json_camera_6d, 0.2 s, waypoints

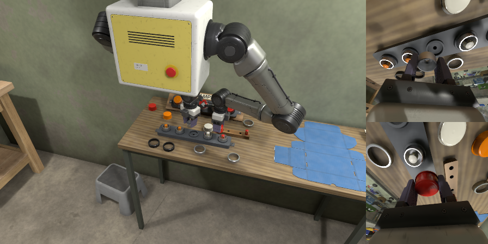R 182 23 1317, 1 79 61, 40 -56 72, 47. L 37 1 1345, 1 79 61, 71 42 -56, 40. Base. Camera 914, -1 -79 -61
{"right": {"position": [0.182, 0.023, 1.317], "rotation": [-0.915, -0.240, 0.325, 0.404, -0.563, 0.721], "gripper": 0.047}, "left": {"position": [0.037, 0.001, 1.345], "rotation": [0.705, -0.435, 0.560, 0.709, 0.423, -0.564], "gripper": 0.040}, "base": [0.000, 0.000, 0.000]}

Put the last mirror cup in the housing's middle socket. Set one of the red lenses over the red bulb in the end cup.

{"right": {"position": [0.202, 0.036, 1.303], "rotation": [-0.914, -0.240, 0.326, 0.405, -0.562, 0.722], "gripper": 0.042}, "left": {"position": [0.055, 0.018, 1.343], "rotation": [0.673, -0.453, 0.584, 0.739, 0.404, -0.539], "gripper": 0.032}, "base": [0.000, 0.000, 0.000]}
